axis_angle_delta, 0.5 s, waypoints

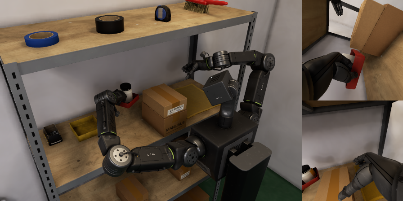R 354 -21 312, 38 64 -67, 86 -51 0, 81, tips 13 -11 103, 18 89 104, 3 90 106, -11 90 102, -24 88 86. L 486 297 174, 56 -16 -81, -17 94 -30, 0, tips 13 -34 104, 18 -45 105, 4 -43 106, -10 -43 102, -23 -40 91. Camera -482 768 853, 70 -48 -53, -57 -82 0

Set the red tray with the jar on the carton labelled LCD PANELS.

right position: 0.0 0.0 0.0; gripper: 8.0; thumb: 0.0 0.0 0.0; index: 0.0 0.0 0.1; middle: 0.0 0.1 0.0; ring: 0.0 0.0 0.0; little: 0.1 0.0 0.0
left position: -3.4 -7.1 7.9; rotation: -0.02 -0.03 -1.00 16.7; thumb: 0.3 -2.9 -1.7; index: -0.2 1.6 -0.8; middle: 0.1 1.0 -0.6; ring: 0.1 0.6 -0.2; little: 0.0 0.0 0.0
